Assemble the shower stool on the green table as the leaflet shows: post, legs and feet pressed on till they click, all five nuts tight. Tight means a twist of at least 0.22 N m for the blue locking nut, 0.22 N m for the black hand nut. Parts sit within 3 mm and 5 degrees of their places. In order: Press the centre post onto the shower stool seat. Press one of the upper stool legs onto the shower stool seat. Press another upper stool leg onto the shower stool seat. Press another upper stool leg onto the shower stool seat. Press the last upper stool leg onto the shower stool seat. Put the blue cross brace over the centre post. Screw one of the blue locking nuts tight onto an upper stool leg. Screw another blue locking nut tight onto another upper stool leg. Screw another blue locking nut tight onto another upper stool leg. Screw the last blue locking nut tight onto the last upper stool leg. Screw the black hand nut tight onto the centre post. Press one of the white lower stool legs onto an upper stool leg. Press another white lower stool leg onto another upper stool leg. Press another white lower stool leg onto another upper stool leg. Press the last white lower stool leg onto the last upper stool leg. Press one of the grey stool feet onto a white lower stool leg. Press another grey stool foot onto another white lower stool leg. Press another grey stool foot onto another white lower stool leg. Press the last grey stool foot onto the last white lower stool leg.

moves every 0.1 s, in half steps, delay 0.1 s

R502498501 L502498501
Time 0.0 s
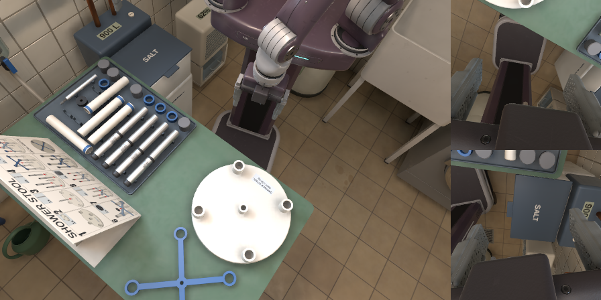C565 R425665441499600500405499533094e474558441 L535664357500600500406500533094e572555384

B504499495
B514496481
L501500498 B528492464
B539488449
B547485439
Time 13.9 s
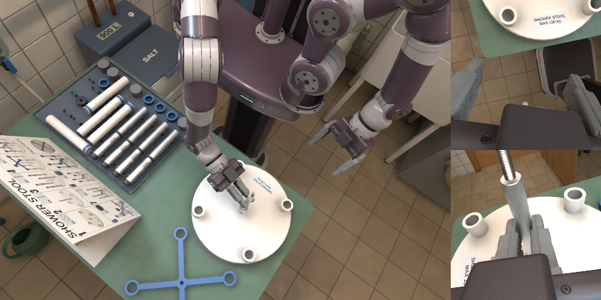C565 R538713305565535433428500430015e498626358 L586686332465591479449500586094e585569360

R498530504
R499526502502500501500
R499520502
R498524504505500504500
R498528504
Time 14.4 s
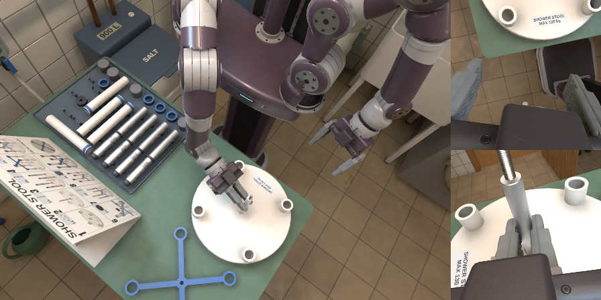C565 R538719306566534433428500430015e498632357 L586686333465591479449500586094e585569360

R498530504507500505500
hold
hold
hold
R498510504504500502500
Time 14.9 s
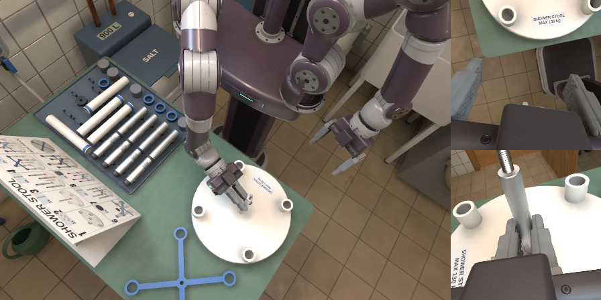C565 R538720305566534433428499430015e498633357 L586686333465591479449500586094e585569360

R499502502502500501500
R499494502
R499488502
R499488502500500500500
hold
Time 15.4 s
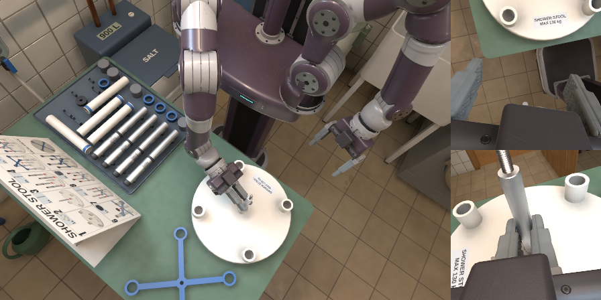C565 R538720305565535433428500430015e498632357 L586686332465591479449500586094e585569360

R499490502
hold
hold
hold
R498500504
R498506504
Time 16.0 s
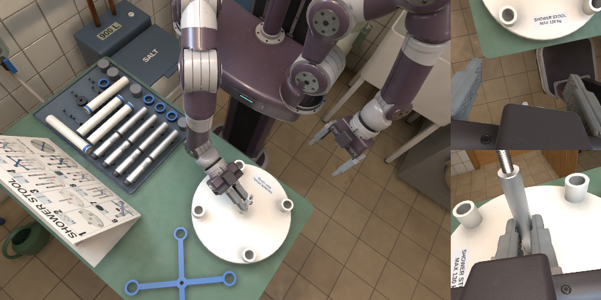C565 R538719305565535433428500430015e498631357 L586686332465591479449500586094e585569360

R498504504
hold
hold
R498500504500500500522
hold
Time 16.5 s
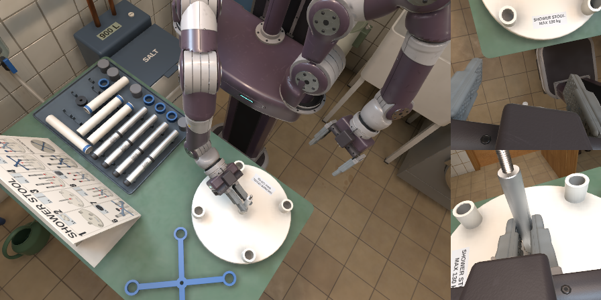C565 R538720305566534433428500430015e498633357 L586686332465591479449500586094e585569360

hold
hold
R498500505
R483496519
R467492536500502500500
R458492541508506501500
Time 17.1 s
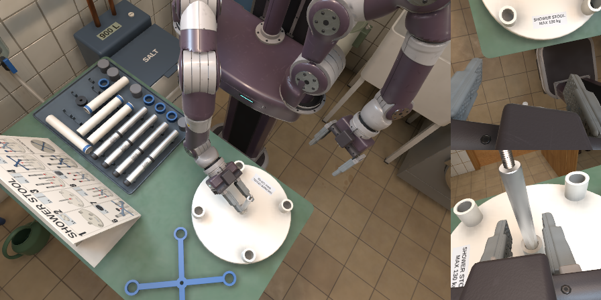C565 R536720307565535433428500430037e497633357 L586686332465591479449500586094e585569360

R459496539515510505500
R459500534523514508500
R455504533528518510500
R452508529530522511500
R450510530531522514500
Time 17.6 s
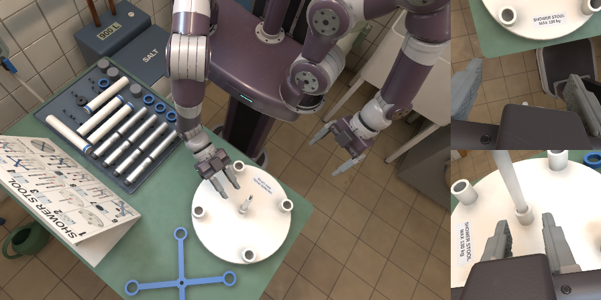C565 R525720316556548433421506439037e492623360 L586686332465591479449500586094e585569360

R446510529531522514500
R444510528532522512500
R444510528532524512500
R442510527531524514500
R441510529531524514500
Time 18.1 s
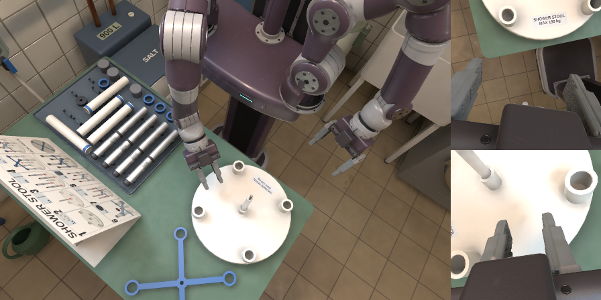C565 R513722323539569439411511456037e490613363 L586686332465591479449500586094e585569360

R441508531531524514500
R441508531531524514500
R441508531531524514500
R442506531532524512500
R444506532532524512500
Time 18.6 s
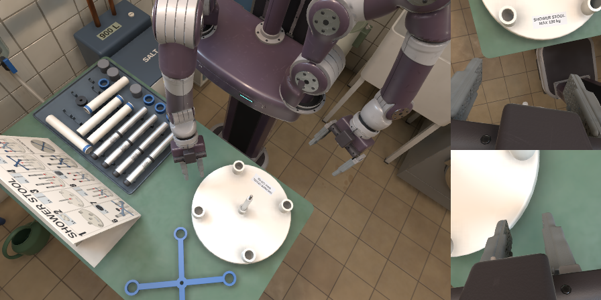C565 R498725330518587454403509479037e487606365 L586686332465591479449500586094e585569360

R446506533530524511500
R448504534531524509500
R448502534533524510500
R448502534533524510500
R449502532531526509500
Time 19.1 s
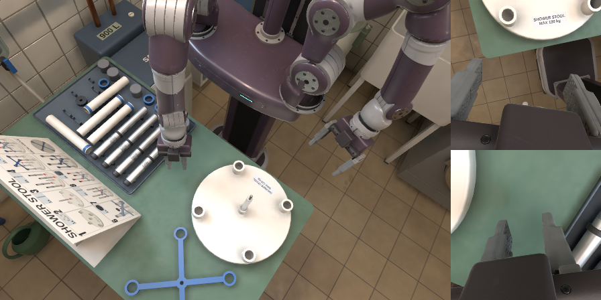C565 R482727339502598481400503504037e483603365 L586686332465591479449500586094e585569360

R449500532529526508500
R452500534528528506500
R454500534527528503500
R462500531527530499500
R469502530525532493500
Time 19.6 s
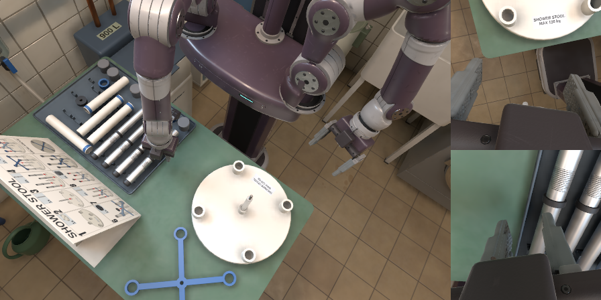C565 R470728348495600507404494527037e477604363 L586686332465591479449500586094e585569360

R479504528521532487500
R486506522517530486500
R494508515514528484500
R499508508512524483500
R502504505508518486500
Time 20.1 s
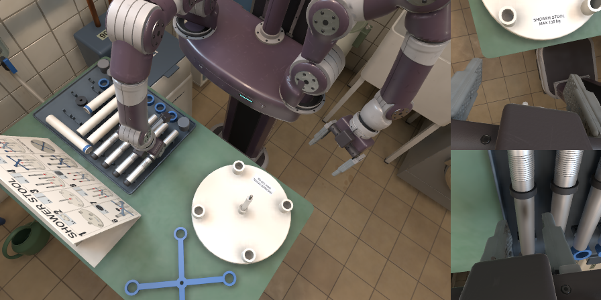C565 R464729354511596524415496552037e467609363 L586686332465591479449500586094e585569360

R503502503504514491500
hold
hold
R500498500500500500500
hold
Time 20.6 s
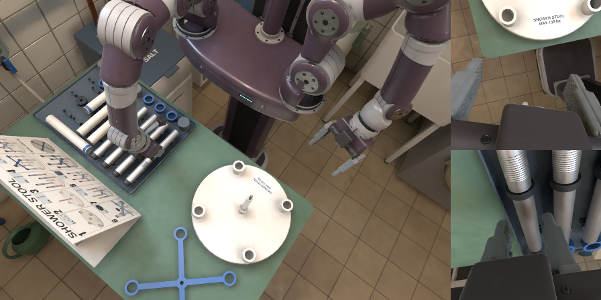C565 R465730354520594527420500560037e464612363 L586686332465591479449500586094e585569360

R499500502
hold
hold
R498510504
R498522505
R500534504
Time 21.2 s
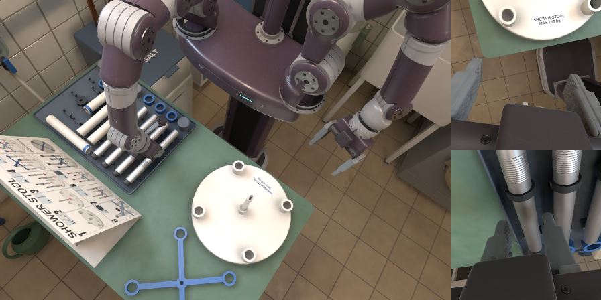C565 R465731354520594527420500560037e463613362 L586686332465591479449500586094e585569360

R501540503
R501534503
R499524502
R499512502
hold
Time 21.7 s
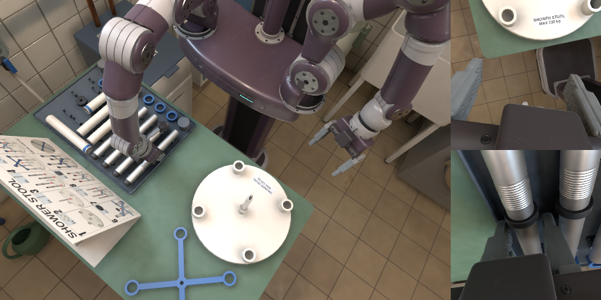C565 R465739354521594527420500560036e462620360 L586686332465591479449500586094e585569360

hold
hold
R499498502500500500463
hold
hold
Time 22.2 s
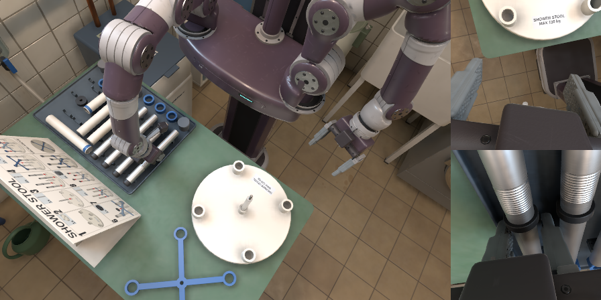C565 R465740355520594527420500560024e462621360 L586686332465591479449500586094e585569360

hold
R501494503
R501476503
R499458502
R498452499498494505500
R499454497494488508500
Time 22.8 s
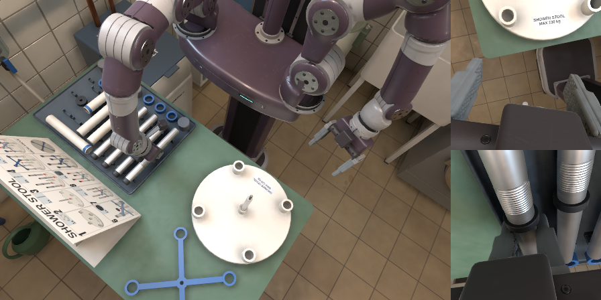C565 R465737355520594527420500560024e463617361 L586686332465591479449500586094e585569360

R503458488490482513500
R509460480487478519500
R517462466482474521500
R524466456481474518500
R532468446478474514500
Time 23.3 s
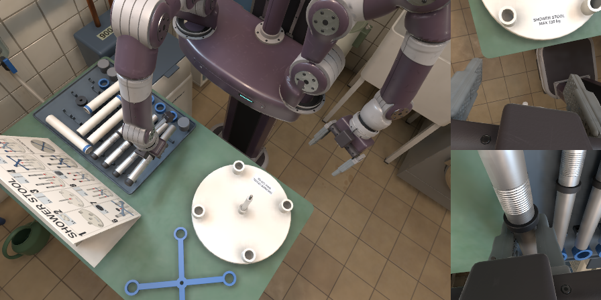C565 R466725350503598519411494546024e472604363 L586686332465591479449500586094e585569360

R539470441475474511500
R545472437473474508500
R551474435472476503500
R556474433471476500500
R558474434470476498500
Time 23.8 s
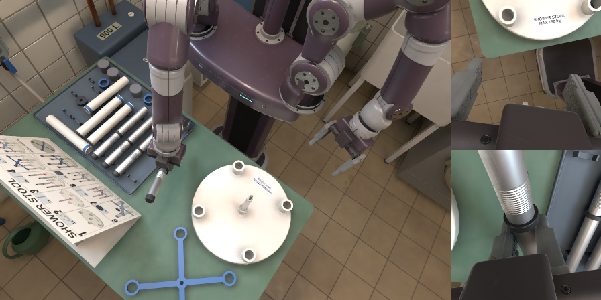C565 R477718333492600496404493526024e486597365 L586686332465591479449500586094e585569360

R558474434469478495500
R558476434468478493500
R558476434469478491500
R560476434469478491500
R561476437469478491500
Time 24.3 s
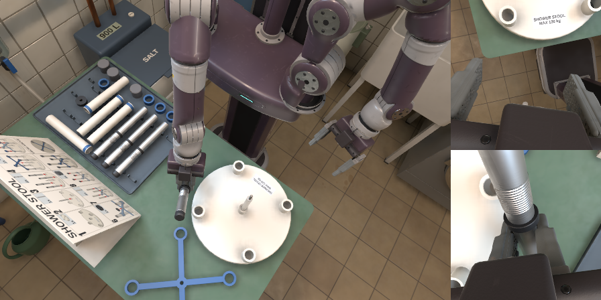C565 R492712317498596471400500508024e494595366 L586686332465591479449500586094e585569360

R561474437469478491500
R561474437469478491500
R560474439469478491500
R562474440469478491500
R562474440469478491500
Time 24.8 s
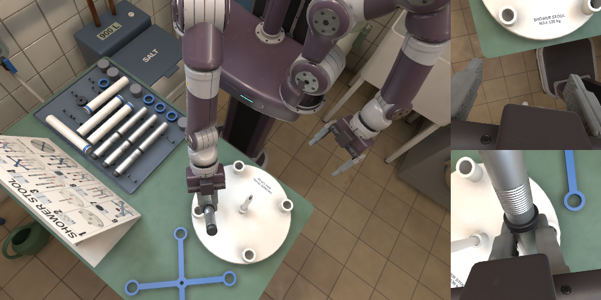C565 R510705298514582445401507485024e499597364 L586686332465591479449500586094e585569360

R561476442469478491500
R560476443470476489500
R556476446470476489500
R553478449472476490500
R549482454474474489500
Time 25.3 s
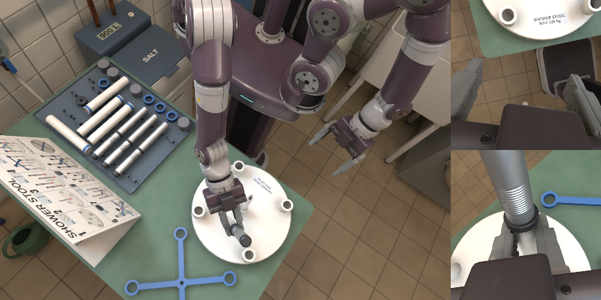C565 R527699283534564431408508462024e502604360 L586686332465591479449500586094e585569360

R545486458474472489500
R538492464474472491500
R531498470475472491500
R519504482480474491500
R510508491482478492500
